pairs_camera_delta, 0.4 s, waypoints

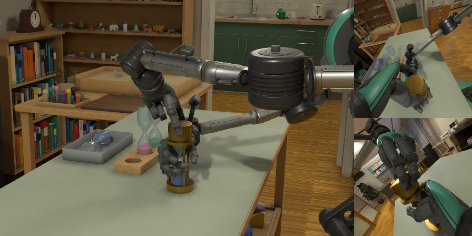R 22 100 1215, 40 39 -83, -90 0 -43, 21, tips 16 29 123, 20 81 126, 4 48 125, -13 63 121, -27 68 109. L 6 22 1228, 37 91 21, -2 23 -97, 50, tips 15 -14 124, 24 -79 125, 6 -79 125, -10 -42 56, -22 -42 51. Base. Camera 477, 1 -97 -24

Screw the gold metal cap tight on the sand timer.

R: position x=-6 y=+1 z=-2 rotation rx=-0.3 ry=+11.0 rz=+2.7 grip=-17 thumb thumb_x=-2 thumb_y=+10 thumb_z=-2 index index_x=+1 index_y=-3 index_z=+0 middle middle_x=+2 middle_y=-11 middle_z=-6 ring ring_x=+0 ring_y=-1 ring_z=+0 little little_x=+0 little_y=-1 little_z=+0 | L: position x=+0 y=-1 z=-1 rotation rx=-0.4 ry=-11.6 rz=-2.5 grip=-1 thumb thumb_x=+0 thumb_y=+1 thumb_z=+0 index index_x=+0 index_y=-1 index_z=+0 middle middle_x=+0 middle_y=-1 middle_z=+0 ring ring_x=+0 ring_y=+1 ring_z=+0 little little_x=+0 little_y=+0 little_z=+0 | base forward=+0 left=+0 turn_left=+0.0
